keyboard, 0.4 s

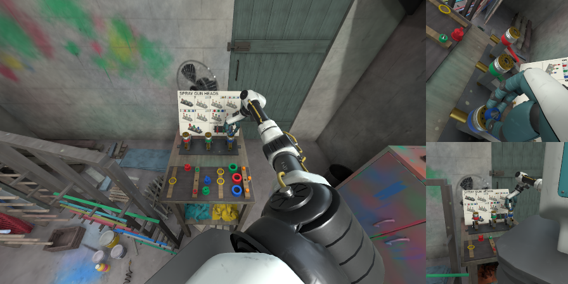R 107 565 630, 1 100 0, -100 1 8, 13, tips 14 33 124, 25 59 125, 6 62 126, -10 41 57, -21 41 52. Base. Head -40 45. Camera 1538, 0 71 70, 100 0 0

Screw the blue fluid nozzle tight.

> a1 e24 x12 thumb 3 7 -4 index -1 -3 -2 middle -1 -5 -4 ring 0 2 0 little -1 2 -1
